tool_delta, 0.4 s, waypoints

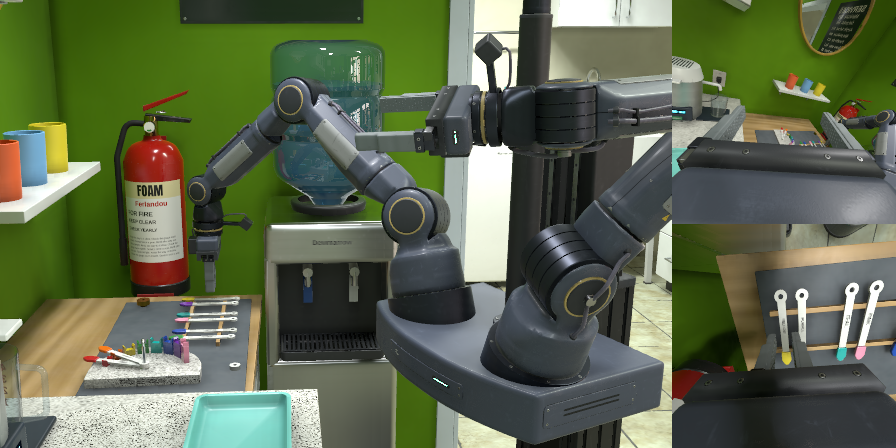R -288 544 1657, 0 100 0, 8 0 -100, 22. L 53 100 954, -94 7 33, 29 -29 91, 110. Base. Camera 600, 0 24 97, 100 0 0

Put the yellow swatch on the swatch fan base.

R500500527500500500500 L500500500500500500500 B500500500
